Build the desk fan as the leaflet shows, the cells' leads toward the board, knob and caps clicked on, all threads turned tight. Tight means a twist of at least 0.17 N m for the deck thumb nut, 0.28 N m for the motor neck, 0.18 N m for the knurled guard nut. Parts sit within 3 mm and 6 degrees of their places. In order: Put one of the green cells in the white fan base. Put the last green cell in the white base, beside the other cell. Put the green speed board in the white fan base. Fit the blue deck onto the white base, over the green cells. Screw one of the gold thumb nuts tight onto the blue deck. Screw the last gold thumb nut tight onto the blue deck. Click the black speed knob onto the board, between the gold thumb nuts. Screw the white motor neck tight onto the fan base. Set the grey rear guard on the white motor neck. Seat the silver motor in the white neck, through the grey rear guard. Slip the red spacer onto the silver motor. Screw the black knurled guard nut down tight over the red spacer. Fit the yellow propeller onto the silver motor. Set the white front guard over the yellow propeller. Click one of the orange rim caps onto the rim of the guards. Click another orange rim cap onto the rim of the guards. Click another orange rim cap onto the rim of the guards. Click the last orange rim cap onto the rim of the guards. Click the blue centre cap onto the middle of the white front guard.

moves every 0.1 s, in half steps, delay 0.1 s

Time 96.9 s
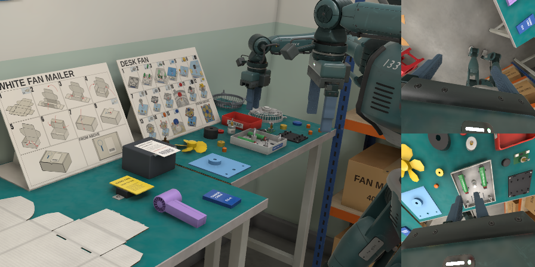C519 R552639722500600500565500576026e626581733 L563591533500600501497499600110e617536480

R544518587
R552542595500502500500e549508497
R558558594500504500500e544510496 Le500506500
R560566587500506500500
R556564578500508500500
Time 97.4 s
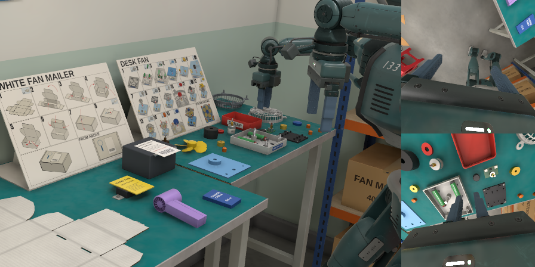C519 R565648746500600499568500573026e638582733 L563591533500600501497499600110e617537480

R550558567502510500500
R536540551502508500500
R524522536
R512510518
hold
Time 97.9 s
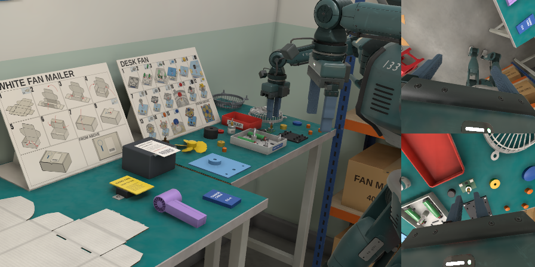C519 R576660760501600499572500569026e641582733 L563591533500600501497499600110e617537480

hold
hold
R498520500
R498542498
R500546498
R500538500
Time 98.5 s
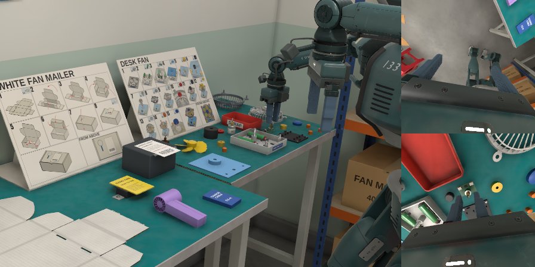C519 R575666760501600499572500569026e639582733 L563591533500600501497499600110e617537480

R500522500
hold
hold
R500498500500500502474
hold
